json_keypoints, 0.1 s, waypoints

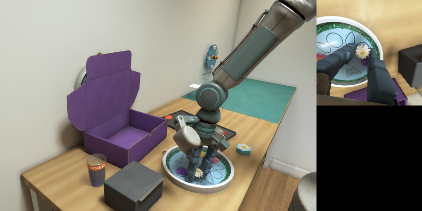R 425 191 862, 5 12 -99, 42 90 13, 34. Base. Camera 162 686 1292, 60 -71 -37, -75 -66 5
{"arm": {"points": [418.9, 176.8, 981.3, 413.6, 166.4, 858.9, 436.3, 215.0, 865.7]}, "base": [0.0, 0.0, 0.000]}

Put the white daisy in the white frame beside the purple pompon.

{"arm": {"points": [417.3, 176.5, 962.1, 413.6, 166.8, 839.8, 434.7, 213.2, 846.3]}, "base": [0.4, -0.7, 0.001]}
